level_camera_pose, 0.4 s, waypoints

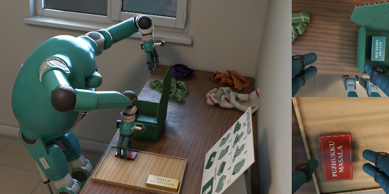R -21 926 1482, 0 100 -2, -29 -2 -96, 68, tips 0 -43 145, 12 42 147, -12 42 146. L 87 730 1979, 25 97 -7, -24 -1 -97, 72, tips 0 45 146, 12 -43 147, -12 -44 146. Base. Camera 1787, 3 41 91, 100 -7 0
R495732620500600498471498404068t500500500i500500500m500500500 L522682745525597493476499403072t500500500i500500500m500500500 B500500500

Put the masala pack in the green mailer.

R495736620500600498471498404068t500499500m500501500 L522683745524597493476499403072 B499500500
